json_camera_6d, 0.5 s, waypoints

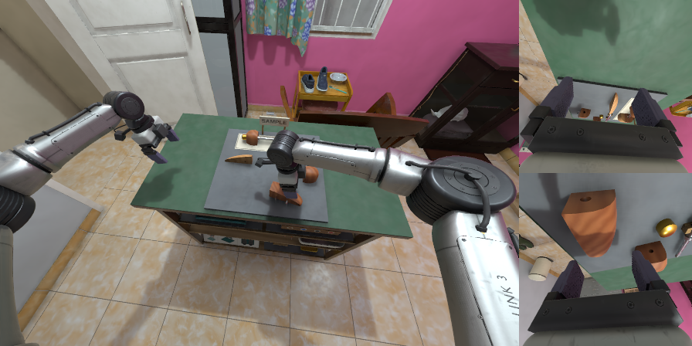R 114 38 589, 28 59 75, 22 -80 55, 78. L -323 -85 606, 26 57 78, 12 -82 56, 94. Camera 595, 0 -56 -83
{"right": {"position": [0.114, 0.038, 0.589], "rotation": [-0.932, -0.013, 0.362, 0.225, -0.804, 0.550], "gripper": 0.078}, "left": {"position": [-0.323, -0.085, 0.606], "rotation": [-0.958, 0.049, 0.282, 0.122, -0.821, 0.558], "gripper": 0.094}}

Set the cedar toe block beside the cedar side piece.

{"right": {"position": [0.089, 0.054, 0.616], "rotation": [-0.900, -0.103, 0.423, 0.338, -0.776, 0.532], "gripper": 0.078}, "left": {"position": [-0.323, -0.085, 0.606], "rotation": [-0.958, 0.049, 0.282, 0.122, -0.821, 0.558], "gripper": 0.094}}
